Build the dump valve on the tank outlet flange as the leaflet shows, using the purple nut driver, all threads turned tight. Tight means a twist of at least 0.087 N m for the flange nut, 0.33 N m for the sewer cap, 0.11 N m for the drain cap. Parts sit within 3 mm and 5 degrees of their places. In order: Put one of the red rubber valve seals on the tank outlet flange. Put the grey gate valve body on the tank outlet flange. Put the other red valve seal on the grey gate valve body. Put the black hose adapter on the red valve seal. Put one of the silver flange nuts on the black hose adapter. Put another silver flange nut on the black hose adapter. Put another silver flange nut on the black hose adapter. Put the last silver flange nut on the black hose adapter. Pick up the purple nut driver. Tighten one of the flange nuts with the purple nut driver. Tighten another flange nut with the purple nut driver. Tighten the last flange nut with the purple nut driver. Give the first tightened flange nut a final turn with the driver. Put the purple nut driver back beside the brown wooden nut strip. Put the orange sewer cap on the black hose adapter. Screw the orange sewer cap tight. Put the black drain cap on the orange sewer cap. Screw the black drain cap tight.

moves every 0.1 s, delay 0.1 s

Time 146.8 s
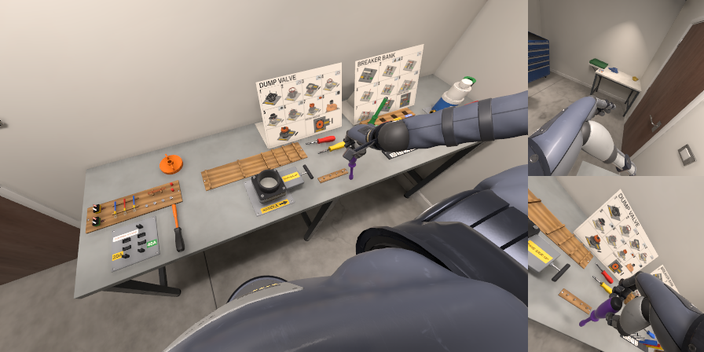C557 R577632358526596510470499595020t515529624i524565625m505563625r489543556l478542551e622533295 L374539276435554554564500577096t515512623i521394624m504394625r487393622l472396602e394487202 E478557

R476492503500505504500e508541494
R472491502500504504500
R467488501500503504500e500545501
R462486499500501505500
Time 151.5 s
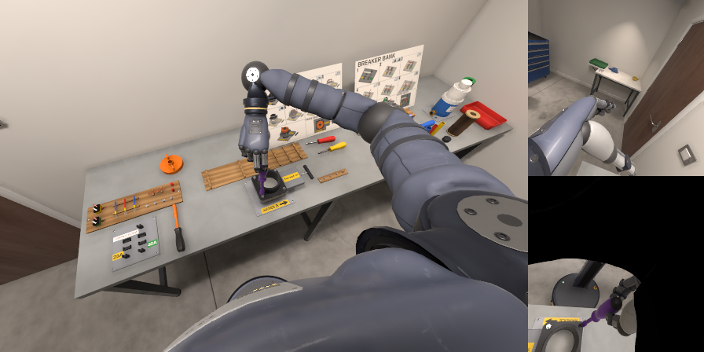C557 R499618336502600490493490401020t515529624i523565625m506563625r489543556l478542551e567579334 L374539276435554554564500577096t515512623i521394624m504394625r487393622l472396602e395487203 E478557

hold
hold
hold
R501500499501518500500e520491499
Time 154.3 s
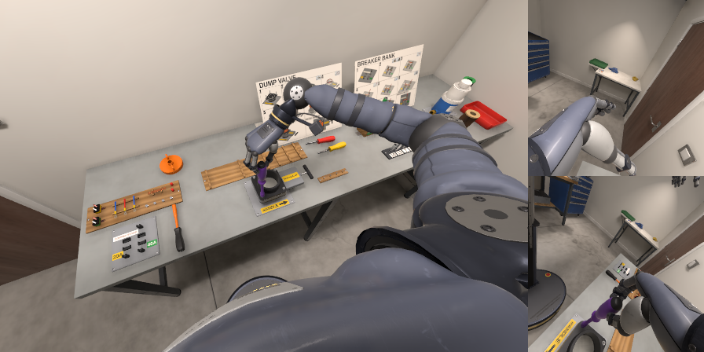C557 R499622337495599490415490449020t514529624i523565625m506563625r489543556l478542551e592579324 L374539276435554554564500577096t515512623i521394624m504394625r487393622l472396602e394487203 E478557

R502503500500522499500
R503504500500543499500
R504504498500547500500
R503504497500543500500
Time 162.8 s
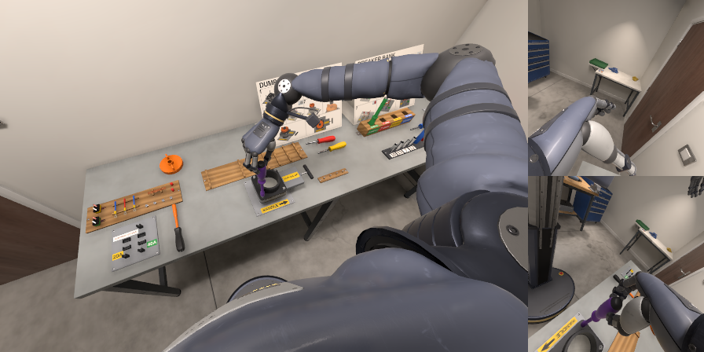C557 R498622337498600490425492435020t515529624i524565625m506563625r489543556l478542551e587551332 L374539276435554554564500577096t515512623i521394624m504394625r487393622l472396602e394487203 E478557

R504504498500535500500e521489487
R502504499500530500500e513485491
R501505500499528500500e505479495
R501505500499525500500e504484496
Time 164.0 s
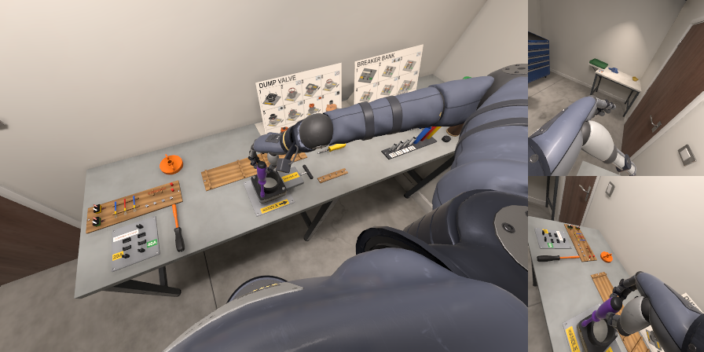C557 R500623336490600500421492560020t515529624i523565625m506563625r489543556l478542551e602555322 L374539276435554554564500577096t515512623i521394624m504394625r487393622l472396602e394487203 E478557

R500504499500553500500e454523527
R499504498500555500500e439525529
R499504498500554499500e435528524
R498504497499551499500e437524517
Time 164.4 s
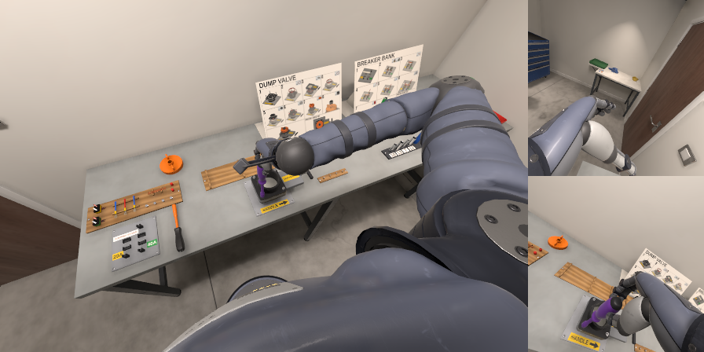C557 R500623336491599507482492598020t515529624i523565625m506563625r489543556l478542551e585564332 L374539276435554554564500577096t515512623i521394624m504394625r487393622l472396602e394487203 E478557

R498505497499548499500e438501516
R499505497500549499500e435470517
R499504499500551498500e440459513
R499501501500538498500e458469505
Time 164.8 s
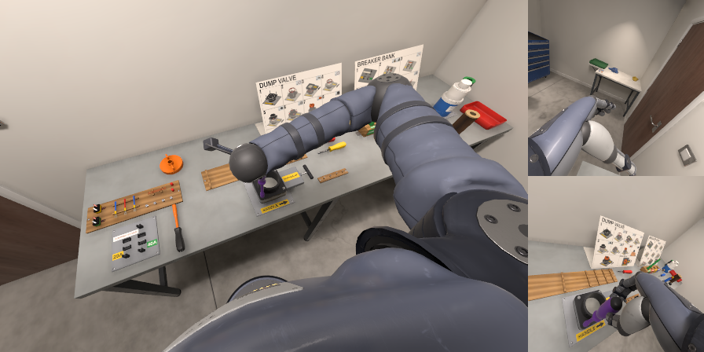C557 R499623335497599510552493585020t515529624i523565625m506563625r489543556l478542551e560563339 L374539276435554554564500577096t515512623i521394624m504394625r487393622l472396602e394487203 E478557

R500498501499516499500e484479502
R502497501499487500500e502476501
R504497501500463500500e518473500
R504498500500450500500t504526491
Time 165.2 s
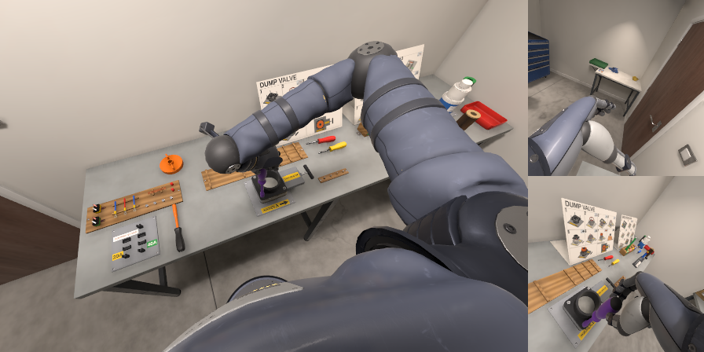C558 R500622335501599510571492570020t515529624i523565625m506563625r489543556l478542551e551552340 L374539276435554554564500577096t515512623i521394624m504394625r487393622l472396602e395487202 E478557

R503499500500446500500
R502499501500446500500
R501499502500446500500e568493482
R500499502499445501500e577507472
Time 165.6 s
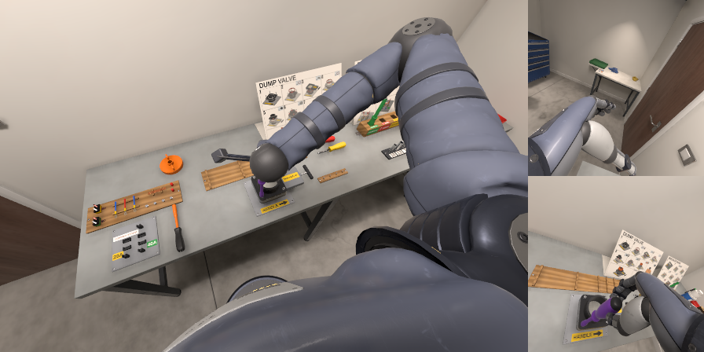C557 R500622336494600508503492600020t515529624i523565625m506563625r489543556l478542551e568543338 L374539276435554554564500577096t515512623i521394624m504394625r487393622l472396602e394487203 E478557

R501499502500445501500
R501499502500447501500
R500499501500449501500e522473483
R498498502500458502500
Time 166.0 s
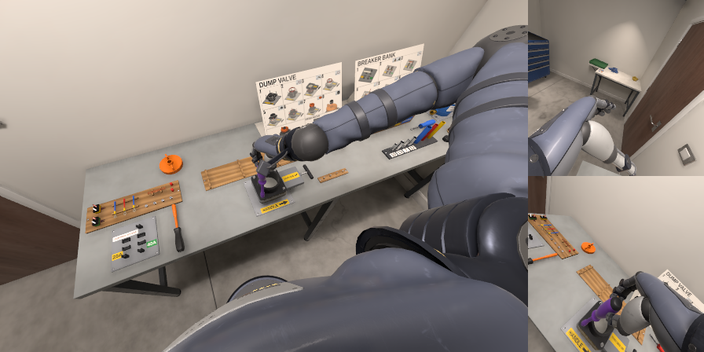C557 R500622336491600502438493578020t515529624i523565625m506563625r489543556l478542551e594542327 L374538276435554554564500577096t515512623i521394624m504394625r487393622l472396602e394487202 E478557

R497498503500473502500
R498499503499485501500e488480502
R500500501499488500500t504525491i498482494m501493497e492488502
R501499500500488500500e495494501
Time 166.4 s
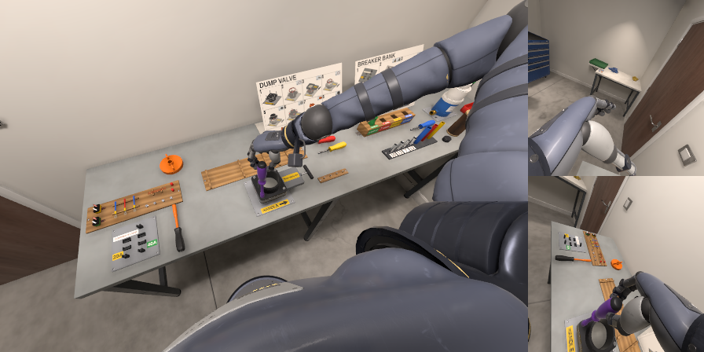C557 R500622336490599497407492536020t515528624i523565625m506563625r489543556l478542551e593530326 L374539276435554554564500577096t515512623i521394624m504394625r487393622l472396602e395487202 E478557

R501499500500488500500e496498501
R500499501500489500500e499501501
R499500501500488500500e500506502
R498500500500488500500
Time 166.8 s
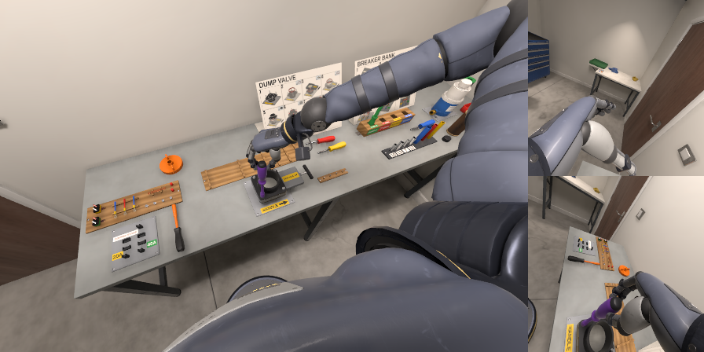C557 R499622337491599495402492518020t515528624i524565625m507563625r489543556l478542551e591529326 L374539276435554554564500577096t515512623i521394624m504394625r487393622l472396602e394487202 E478557

R498500500500484500500t504524492i497483494m500494498
R500500500500477500500
R501499500500471501500
R500499500500469501500
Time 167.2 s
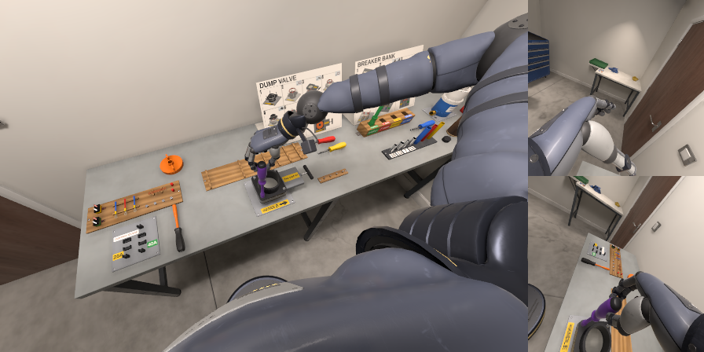C557 R499622337493600493400493493020t515528624i524565625m507563626r489543556l478542551e595540327 L374539276435554554564500577096t515512623i521394624m504394625r487393622l472396602e394487203 E478557

R498500500500461500500
R496500500500454500500e464511519
R496503500500466501500
R498505500
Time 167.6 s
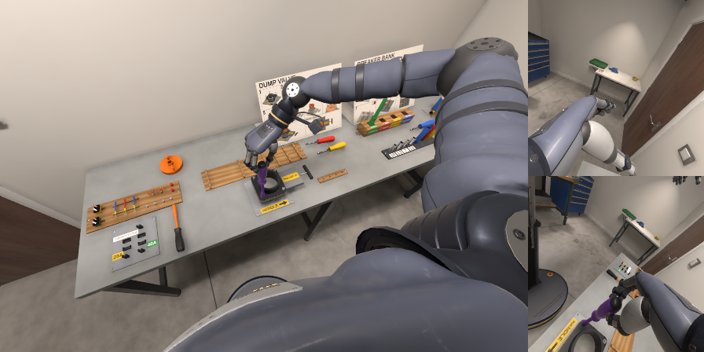C557 R499622337497599490419492442021t515528624i524565625m507563626r489543556l478542551e586548332 L374539276435554554564500577096t515512623i521394624m504394625r487393622l472396602e394487202 E478557

R501505499
R503504499500500499500
R503504500
hold
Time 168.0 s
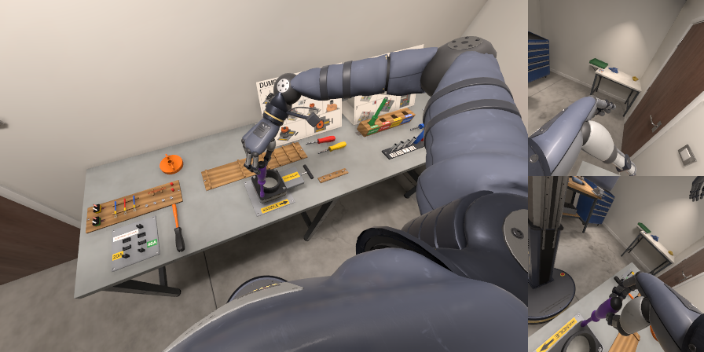C557 R498622337498599490427491432020t515529624i524565625m507563626r489543556l478542551e583549334 L374538276435554554564500577096t515512623i521394624m504394625r487393622l472396602e394487203 E478557

R500504501500503499500
R501504501500520499500
R503504500500540499500e532491484
R505504499501544499500e531485483
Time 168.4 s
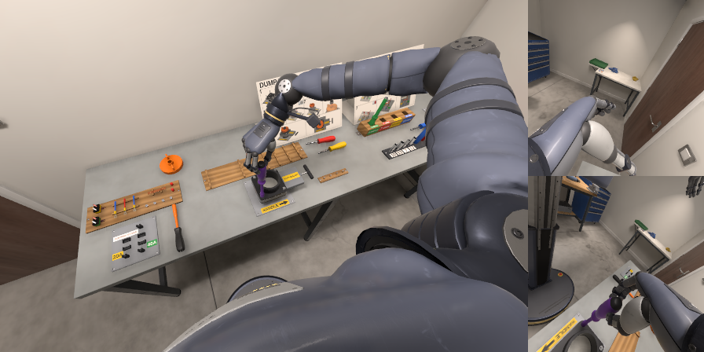C557 R499622337497599490420492441020t515529624i524565625m507563625r489543556l478542551e586548332 L374539276435554554564500577096t515512623i521394624m504394625r487393622l472396602e395487202 E478557

R505504499501537500500e521482487
R503505500500532500500e510478492
R500505500500528500500t505524492m500493497e498470497
R500504500500521500500
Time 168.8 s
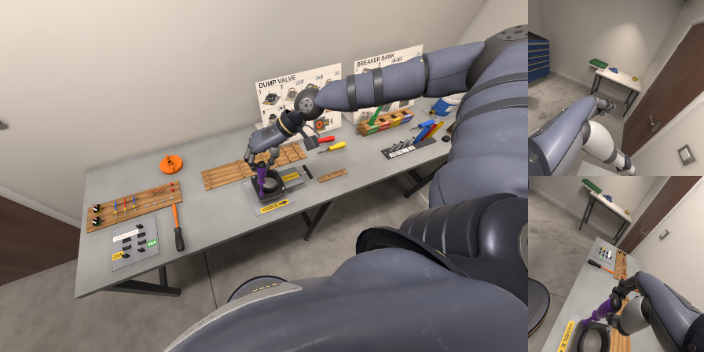C557 R499623338493600493401492492020t515529624i524565625m507563625r489543556l478542551e594541328 L374539276435554554564500577096t515512623i521394624m504394625r487393622l472396602e394487203 E478557

R501504499500516500500e488474501
R503504498499513500500t505525491i497482493e493487500
R503504497499512500500e505504498
R503504498499512500500e514521496
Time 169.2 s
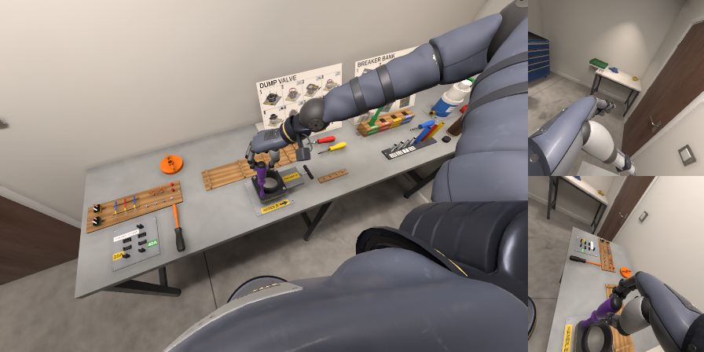C557 R499623337491599496402492518020t515528624i524565625m507563625r489543556l478542551e592531327 L374539276435554554564500577096t515512623i521394624m504394625r487393622l472396602e395487203 E478557

R502504500500513500500t505526490i497481493m499492497e518528495
R502504501500513500500e515527495
R501504500500513500500t504527490
R501504498499518500500m500492497
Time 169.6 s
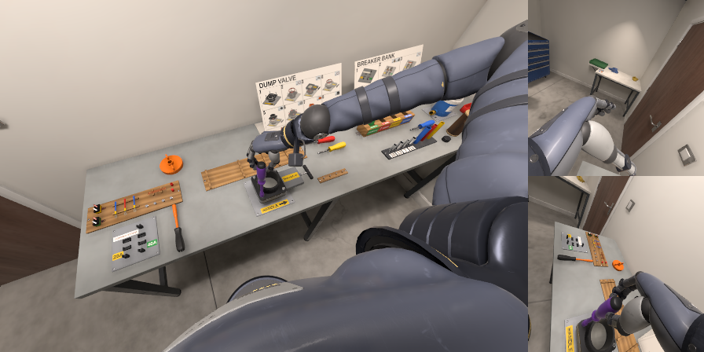C557 R499623337490599497407492535020t516529624i524565625m506563625r489543556l478542551e597540325 L374539276435554554564500577096t515512623i521394624m504394625r487393622l472396602e394487203 E478557

R502505497499529500500
R502505498500539500500
R501504498500547500500e478524516
R500504498500552500500e458520526
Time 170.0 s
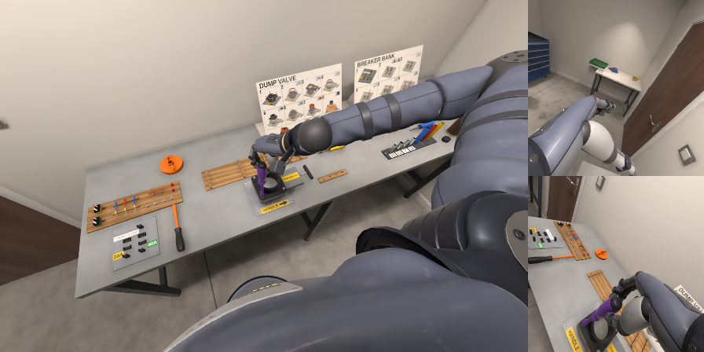C557 R500623337490600500422492562020t515529624i524565625m506563625r489543556l478542551e599551325 L374539276435554554564500577096t515512623i521394624m504394625r487393622l472396602e394487203 E478557

R498504498500554500500e442522529
R498504497500555500500e434524526
R498504496500555500500e432526519
R498504496500555499500e433514515
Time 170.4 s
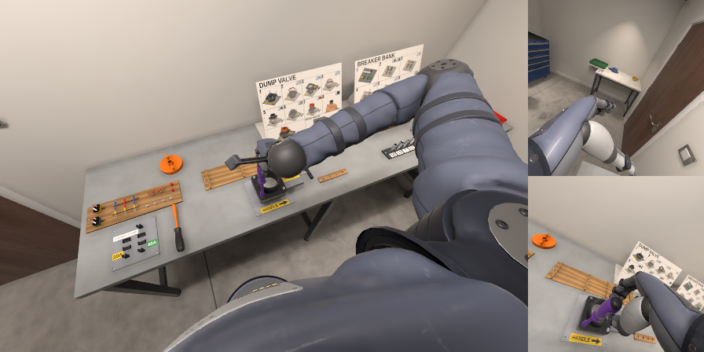C557 R500623336492599507486492599020t515529624i524565625m506563625r489543556l478542551e578559335 L374539276435554554564500577096t515512623i521394624m504394625r487393622l472396602e394487203 E478557

R498504497500555499500e435496511
R497504499500553499500e442481507
R498501499500536499500e462479503
R499497500500513500500e484481501
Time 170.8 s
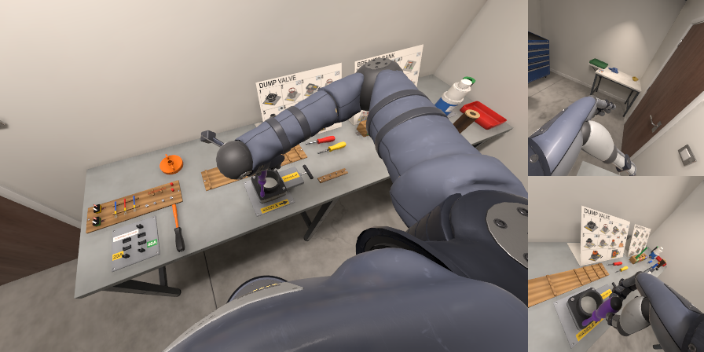C557 R500623335501599510568492573020t515529624i524565625m506563625r489543556l478542551e553559341 L374539276435554554564500577096t515512623i521394624m504394625r487393622l472396602e394487203 E478557

R501497501500484501500e502468501
R503497502500461501500e515464499
R504498501500449500500
R503499500500446500500
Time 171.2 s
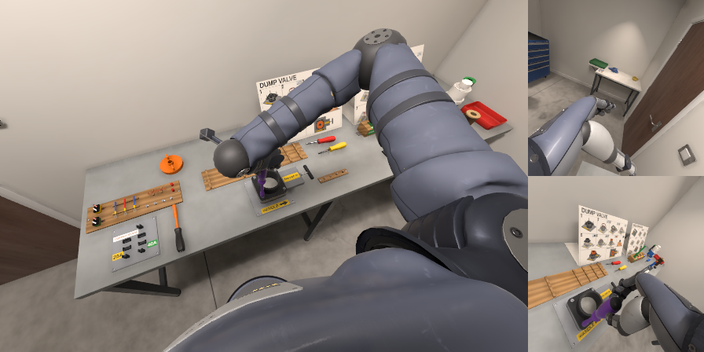C558 R500622335500599510564492577020t515529624i524565625m506563625r489543556l478542551e553547340 L374539276435554554564500577096t515512623i521394624m504394625r487393622l472396602e395487202 E478557

R502499501500446501500
R500499501500446501500e575501482
R500499502500445501500e579509473
R501499503500446501500
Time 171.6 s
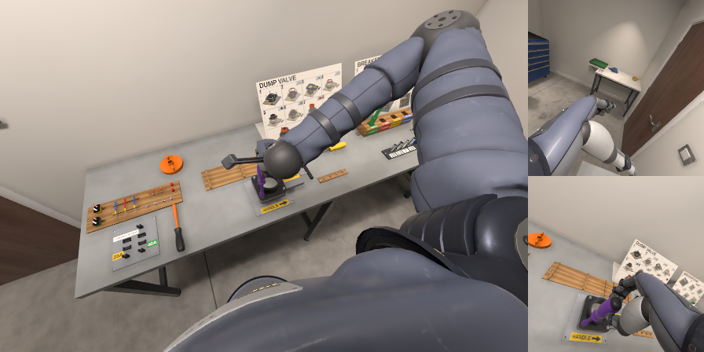C557 R500622336493600506481493598020t515529624i524565625m506563625r489543556l478542551e576542336 L374539276435554554564500577096t515512623i521394624m504394625r487393622l472396602e395487203 E478557

R501499503500447501500
R499499501500449501500e519472484
R497498501500460502500
R497498503500475502500
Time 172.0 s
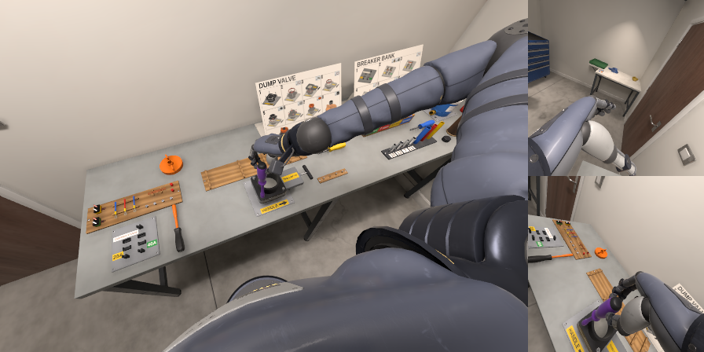C557 R500623336491600499417493556020t515529624i524565625m506563625r489543556l478542551e594538326 L374539276435554554564500577096t515512623i521394624m504394625r487393622l472396602e394487203 E478557

R498499502499485501500e491484501
R500499501499488500500e495494501
R502499500500489500500e498498500
R501499501500488500500e498499501
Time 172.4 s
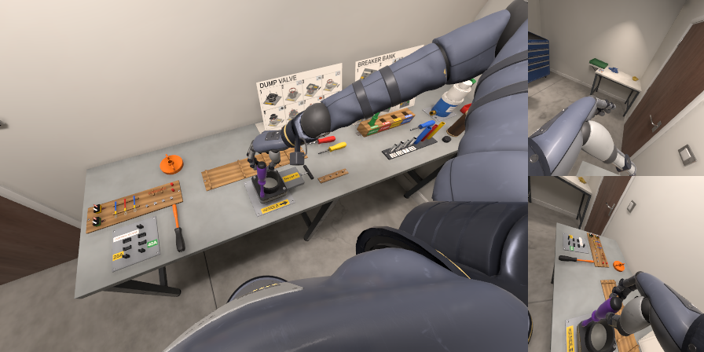C557 R500622336491599496405493530020t515529624i524565625m506563625r489543556l478542551e592530326 L374539276435554554564500577096t515512623i521394624m504394625r487393622l472396602e395487202 E478557

R500500501500488500500e499501501
R498500501500488500500e500507502
R498500500500488500500
R499500499500483500500
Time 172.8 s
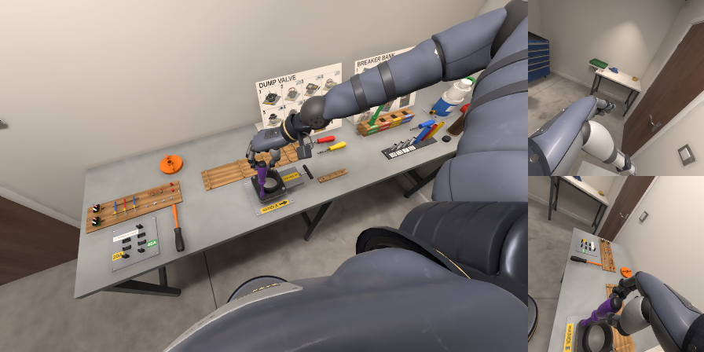C557 R500622337492600495401493513020t515529624i524565625m506563625r489543556l478542551e591530327 L374539276435554554564500577096t515512623i521394624m504394625r487393622l472396602e394487203 E478557

R501500500500475500500
R501499500500469501500
R499499500500465501500e487520510
R497500500500457501500
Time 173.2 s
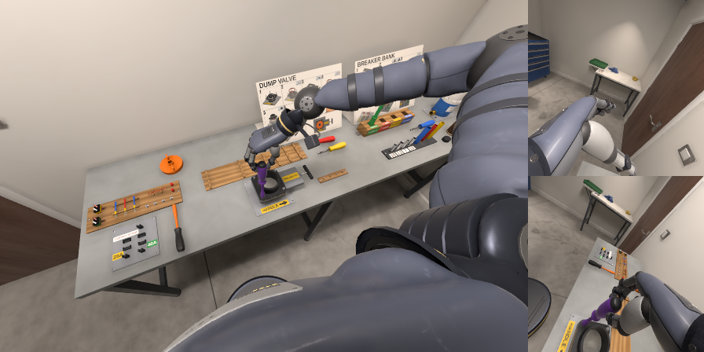C557 R499622337494600492402493480020t515529624i524565625m506563625r489543556l478542551e594544328 L374539276435554554564500577096t515512623i521394624m504394625r487393622l472396602e394487203 E478557

R495501500500456501500e465510518
R497504499500473500500e475507512
R499506500500490499500e488502505
Re498503501
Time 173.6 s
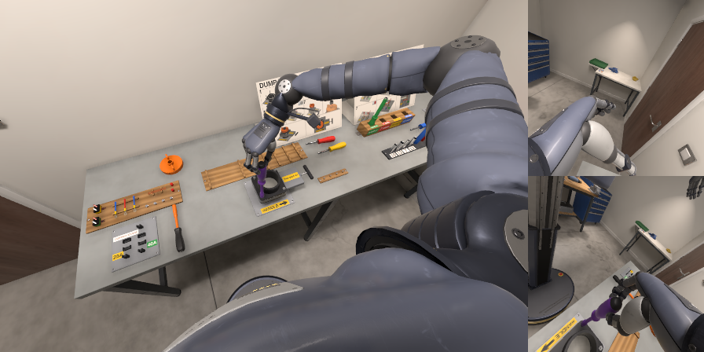C557 R499623336498599490426491433020t515529624i524565625m506563625r489543556l478542551e584549333 L374539276435554554564500577096t515512623i521394624m504394625r487393622l472396602e395487202 E478557

hold
hold
R501504501
R500504501500507500500
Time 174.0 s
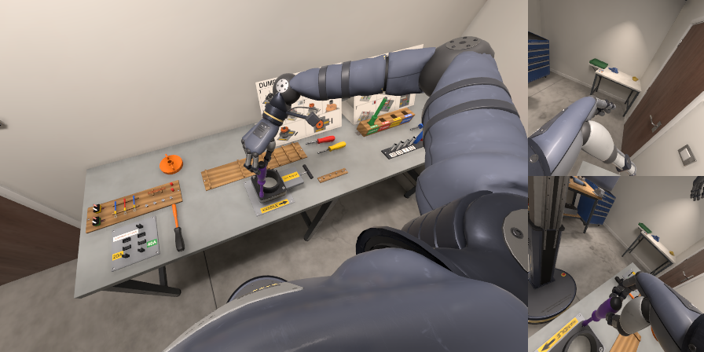C557 R498623337498599490427491432020t515529624i524565625m506563625r489543556l478542551e582549335 L374538276435554554564500577096t515512623i521394624m504394625r487393622l472396602e394487203 E478557

R502504501500527499500e524494489
R504504500500543499500e531487484
R505505499501542500500
R504505499501536500500
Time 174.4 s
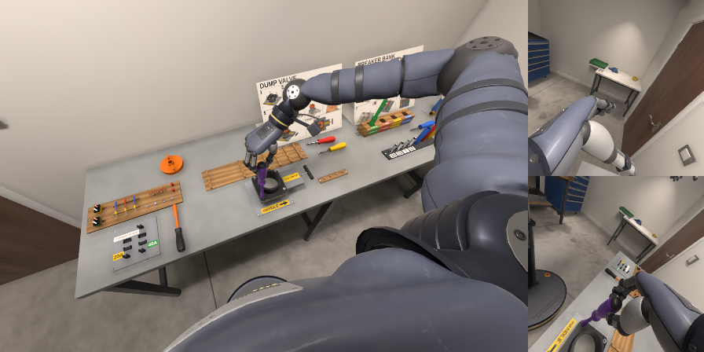C557 R499623337496599490409492460020t515529624i524565625m506563625r489543556l478542551e590547330 L374540276435554554564500577096t515512623i521394624m504394625r487393622l472396602e395487203 E478557

R502505500500532500500e504474494
R500505500500526500500
R501505499500518500500e486468501
R502505499499513500500e492481500
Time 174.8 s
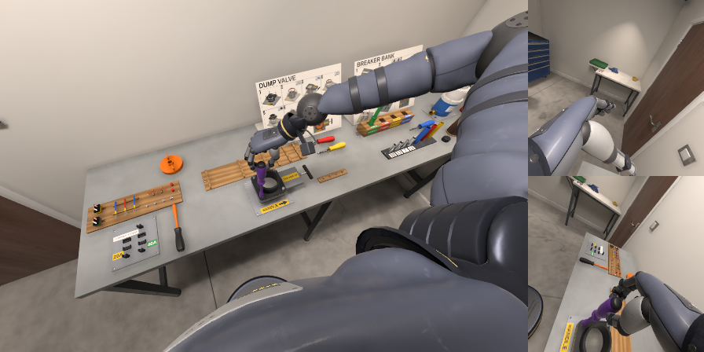C557 R499623338492600495400492504020t515529624i524565625m506563625r489543556l478542551e593536328 L374539276435554554564500577096t515512623i521394624m504394625r487393622l472396602e394487203 E478557

R503505498499512500500e500496499
R503504498499512500500e507510498
R503505499499511500500e513520497
R502505500500511500500t506527490i496480493
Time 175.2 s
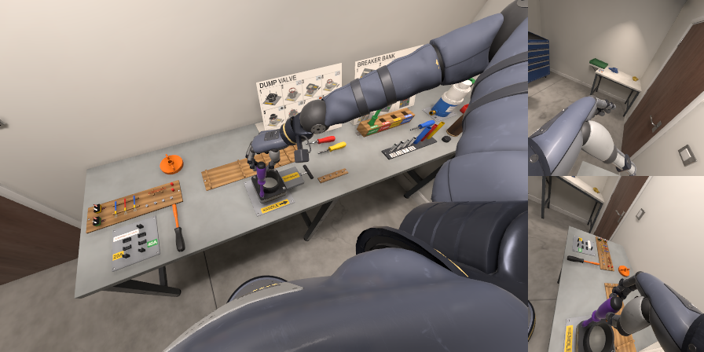C557 R499623337491599496402492520020t515529624i524565625m506563625r489543556l478542551e593532327 L374539276435554554564500577096t515512623i521394624m504394625r487393622l472396602e395487203 E478557

R502504500500512499500
R502504499500512500500
R501505499499514500500
R502505498499524499500
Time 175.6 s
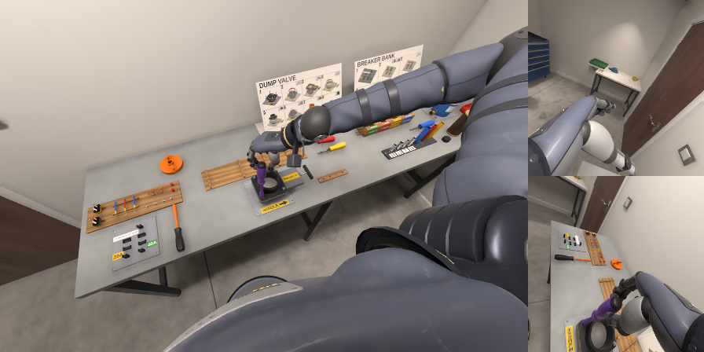C557 R499623337490599498408492538020t517529624i523566625m506563625r489543556l478542551e599542325 L374539276435554554564500577096t515512623i521394624m504394625r487393622l472396602e394487203 E478557

R502505498500535499500
R502505498500544500500t503527490i498481493e486528510
R501505498500550501500e466524520
R499505497500554501500e449522528
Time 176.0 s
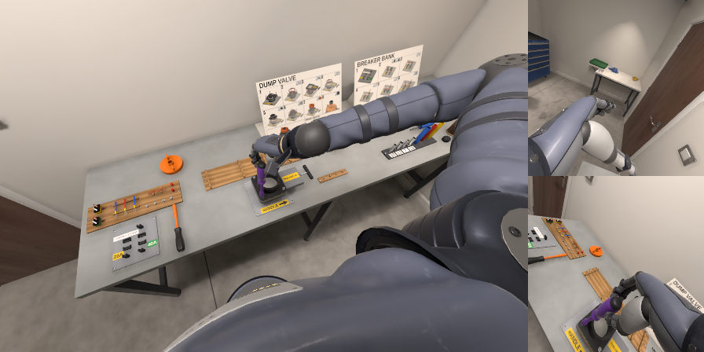C557 R500623337491600502435493575020t517528624i522566625m506562625r489543556l478542551e597552326 L374539276435554554564500577096t515512623i521394624m504394625r487393622l472396602e394487203 E478557

R498505497500555500500e436525528
R498504497500555499500e432526523
R498505496499555499500t502527490e432520516
R498505496499555499500e434503512
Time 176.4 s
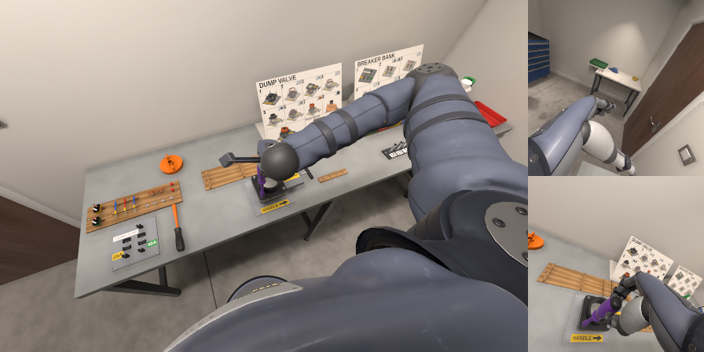C557 R500623336494599508508492599020t517529624i523566625m506562625r489543556l478542551e575561336 L374539276435554554564500577096t515512623i521394624m504394625r487393622l472396602e395487203 E478557

R498505497500555499500e438485509
R498502499501544499500e453478505
R499498500500522499500e477481502
R500496501500496500500e495472502
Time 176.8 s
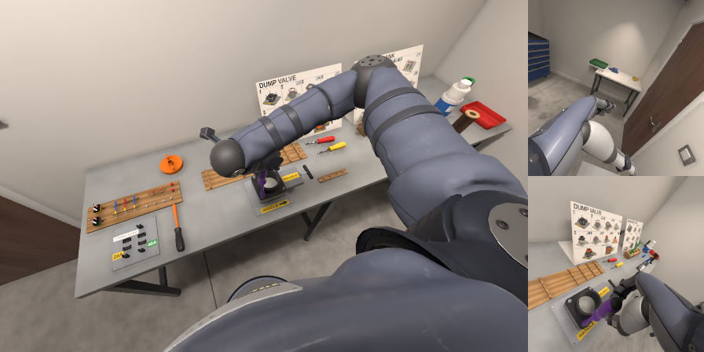C557 R500623335502599510573492568020t515529624i523565625m506563625r489543556l478542551e551558341 L374539276435554554564500577096t515512623i521394624m504394625r487393622l472396602e395487203 E478557

R502497502500470501500e509465500
R504498501500453501500
R504499500500446500500
R502498500500445500500
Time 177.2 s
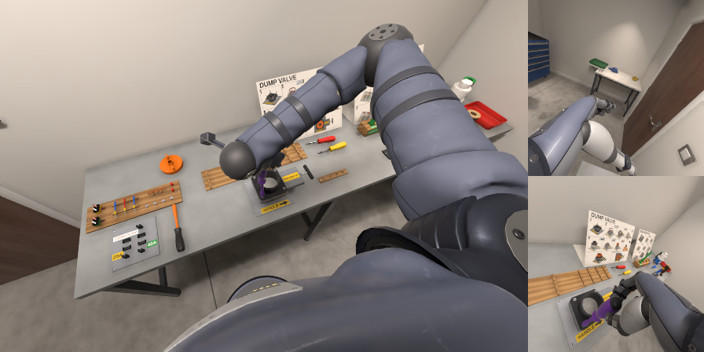C557 R500622336498599510547492588020t515529624i523565625m506563625r489543556l478542551e555546340 L374539276435554554564500577096t515512623i521394624m504394625r487393622l472396602e395487202 E478557

R501499501499446500500e567493485
R500500502499446501500e577507476
R501500503500445501500t502526490
R501499502501446502500
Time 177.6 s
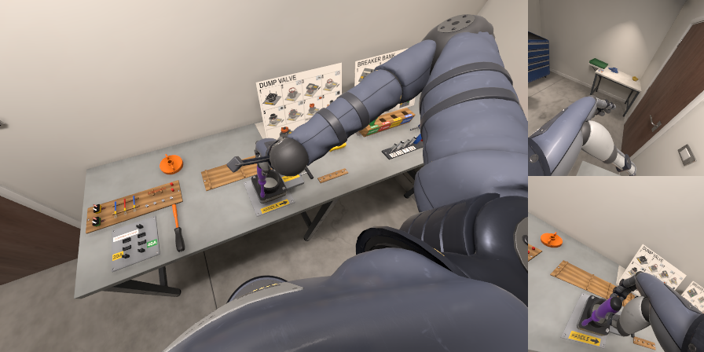C557 R500622336493600505479493598020t515529624i523565625m506563625r489543556l478542551e581543334 L374539276435554554564500577096t515512623i521394624m504394625r487393622l472396602e395487202 E478557

R500498501500448502500e530478479
R498498501500454501500
R497497503500469502500
R498499503499482501500e489479501
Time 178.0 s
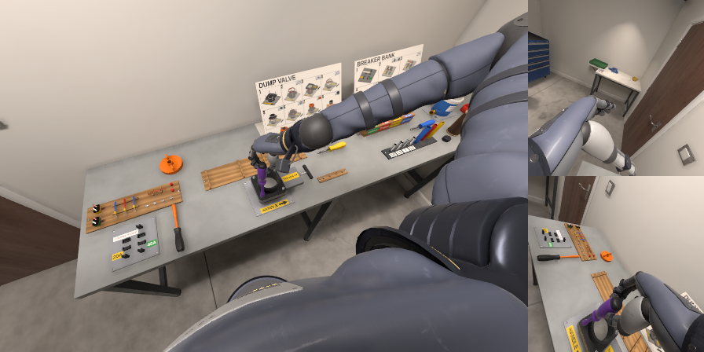C557 R500622336491600499417493555020t514529624i523565625m506563625r489543556l478542551e594535326 L374538276435554554564500577096t515512623i521394624m504394625r487393622l472396602e394487203 E478557

R499500502499488500500e494490501
R500499501500489500500e497496501
R502499500500488500500e497498501
R501499500500488500500e498499501
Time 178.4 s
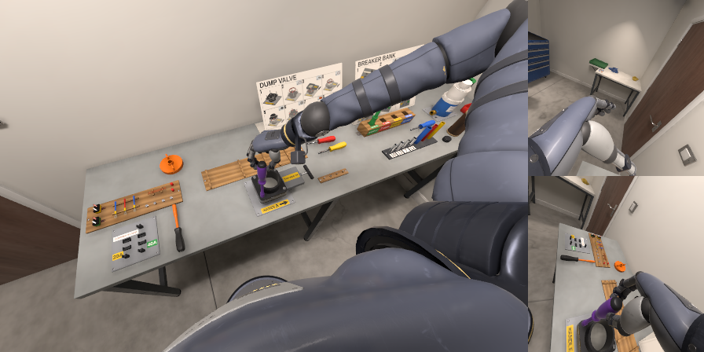C557 R500622336491600496404493528020t514529624i523565625m506563625r489543556l478542551e592529326 L374539276435554554564500577096t515512623i521394624m504394625r487393622l472396602e395487202 E478557

R499500501500488501500
R497500500500488501500e504513501
R498500500500486500500
R500500500500479500500
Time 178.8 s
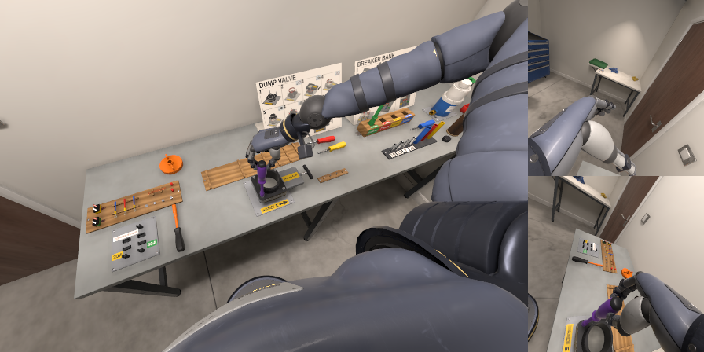C557 R499622337491599494401492511020t514529624i523565625m506563625r489543556l478542551e592532327 L374539276435554554564500577096t515512623i521394624m504394625r487393622l472396602e395487202 E478557

R501500500500472500500
R500499500500468500500
R498499500500461501500e480516513
R496500500500453501500
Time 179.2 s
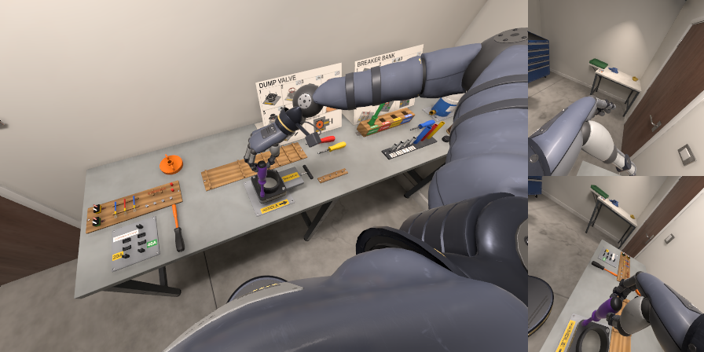C557 R499622337495600492404493474020t514529624i523565625m506563625r489543556l478542551e593545328 L374539276435554554564500577096t515512623i521394624m504394625r487393622l472396602e394487202 E478557

R496502500500463501500
R498506499500483500500
R501507499
hold
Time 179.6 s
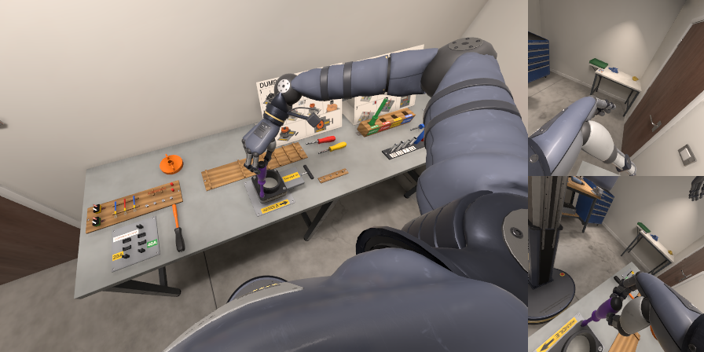C557 R499623337498599490427491433020t514529624i523565625m506563625r489543556l478542551e584549333 L374539276435554554564500577096t515512623i521394624m504394625r487393622l472396602e395487202 E478557

hold
hold
R501505501500523499500e519494491
R502505501500543499500e532487484
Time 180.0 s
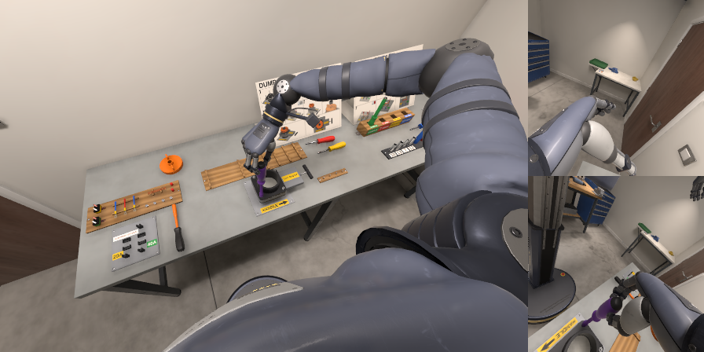C557 R498623337498599490427491432020t514529624i523565625m506563625r489543556l478542551e582550334 L374539276435554554564500577096t515512623i521394624m504394625r487393622l472396602e394487203 E478557

R505505500500544499500
R506505499500537500500
R504505499500533500500e509476492
R501505499500527500500e494467498
